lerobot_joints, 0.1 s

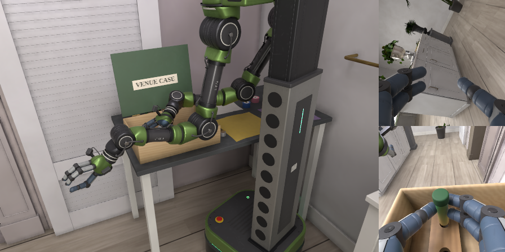R joints -63 25 70 63 -60 37, 312 467 94, 23 86 -46, 97 -26 -1, 11, tips 0 -14 145, 12 13 146, -12 14 146. L joints 79 7 98 6 -66 20, 193 843 105, 2 98 -22, 31 -21 -93, 44, tips 0 31 146, 12 -30 147, -12 -30 146. Torso joints 589. Base. Camera -662 1035 715, 67 -58 -46, -67 -74 -4
{"right_j1.pos": -62.5, "right_j2.pos": 25.0, "right_j3.pos": 69.8, "right_j4.pos": 63.2, "right_j5.pos": -60.3, "right_j6.pos": 37.0, "right_grip.pos": 8, "right_thumb_x.pos": 0.0, "right_thumb_y.pos": -14.2, "right_thumb_z.pos": 145.1, "right_index_x.pos": 11.5, "right_index_y.pos": 13.5, "right_index_z.pos": 145.9, "right_middle_x.pos": -11.5, "right_middle_y.pos": 13.8, "right_middle_z.pos": 146.3, "left_j1.pos": 78.6, "left_j2.pos": 7.4, "left_j3.pos": 98.4, "left_j4.pos": 5.8, "left_j5.pos": -65.7, "left_j6.pos": 19.6, "left_grip.pos": 35, "left_thumb_x.pos": 0.0, "left_thumb_y.pos": 31.0, "left_thumb_z.pos": 145.5, "left_index_x.pos": 11.5, "left_index_y.pos": -29.8, "left_index_z.pos": 146.5, "left_middle_x.pos": -11.5, "left_middle_y.pos": -29.8, "left_middle_z.pos": 146.5, "t1.pos": 589.1, "forward.pos": 0.0, "left.pos": 0.0, "turn_left.pos": 0.0}

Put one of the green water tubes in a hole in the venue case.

{"right_j1.pos": -62.5, "right_j2.pos": 25.0, "right_j3.pos": 68.2, "right_j4.pos": 64.0, "right_j5.pos": -59.6, "right_j6.pos": 35.4, "right_grip.pos": 0, "right_thumb_x.pos": 0.0, "right_thumb_y.pos": -3.0, "right_thumb_z.pos": 140.7, "right_index_x.pos": 11.5, "right_index_y.pos": 4.2, "right_index_z.pos": 142.1, "right_middle_x.pos": -11.5, "right_middle_y.pos": 3.4, "right_middle_z.pos": 142.4, "left_j1.pos": 78.6, "left_j2.pos": 7.4, "left_j3.pos": 98.4, "left_j4.pos": 5.8, "left_j5.pos": -65.7, "left_j6.pos": 19.6, "left_grip.pos": 35, "left_thumb_x.pos": 0.0, "left_thumb_y.pos": 30.9, "left_thumb_z.pos": 145.5, "left_index_x.pos": 11.5, "left_index_y.pos": -30.7, "left_index_z.pos": 146.9, "left_middle_x.pos": -11.5, "left_middle_y.pos": -30.7, "left_middle_z.pos": 146.9, "t1.pos": 589.1, "forward.pos": -0.1, "left.pos": 0.2, "turn_left.pos": 0.0}
